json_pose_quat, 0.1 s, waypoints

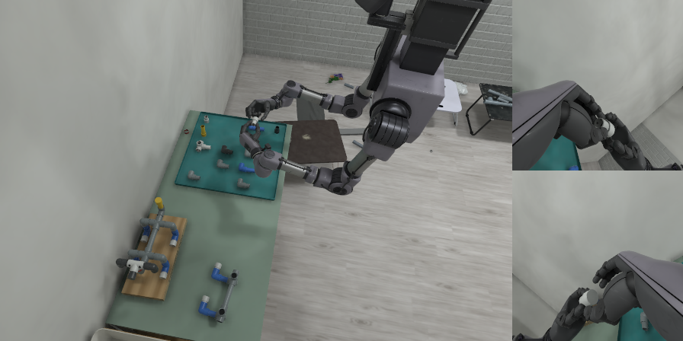R 536 -31 293, -2 100 1, 99 2 14, 43, tips 15 17 125, 23 75 126, 5 75 125, -11 40 67, -27 38 59. L 535 22 293, 3 -100 0, -99 -3 -14, 12, tips 15 -31 124, 21 -59 126, 5 -57 125, -12 -42 56, -28 -40 51. Base. Camera 258 1033 1428, 14 -56 -82, -96 -28 3
{"right": {"position": [0.536, -0.031, 0.293], "rotation": [0.472, -0.457, -0.537, -0.529], "gripper": 0.043, "thumb": [0.015, 0.017, 0.125], "index": [0.023, 0.075, 0.126], "middle": [0.005, 0.075, 0.125], "ring": [-0.011, 0.040, 0.067], "little": [-0.027, 0.038, 0.059]}, "left": {"position": [0.535, 0.022, 0.293], "rotation": [0.455, 0.471, -0.527, 0.541], "gripper": 0.012, "thumb": [0.015, -0.031, 0.124], "index": [0.021, -0.059, 0.126], "middle": [0.005, -0.057, 0.125], "ring": [-0.012, -0.042, 0.056], "little": [-0.028, -0.040, 0.051]}, "base": [0.000, 0.000, 0.000]}

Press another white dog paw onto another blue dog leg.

{"right": {"position": [0.535, -0.017, 0.292], "rotation": [0.472, -0.457, -0.533, -0.534], "gripper": 0.032, "thumb": [0.015, 0.023, 0.125], "index": [0.022, 0.067, 0.126], "middle": [0.005, 0.068, 0.125], "ring": [-0.012, 0.040, 0.065]}, "left": {"gripper": 0.001, "thumb": [0.017, -0.051, 0.117], "index": [0.020, -0.047, 0.121], "middle": [0.005, -0.047, 0.121], "ring": [-0.012, -0.041, 0.056], "little": [-0.027, -0.039, 0.052]}}
